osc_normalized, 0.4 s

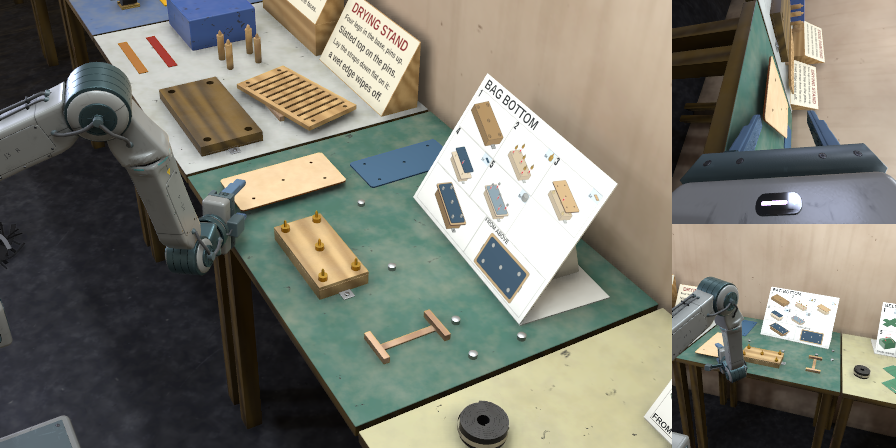R 654 27 48, 71 68 -15, 10 11 99, 66. Base. Camera 145 -1350 1090, 37 71 -60, 88 -47 0

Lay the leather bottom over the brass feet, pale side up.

[0.105, 0.103, -0.016, 0.000, 0.000, 0.000, -0.19, 0.000, 0.000, 0.000]
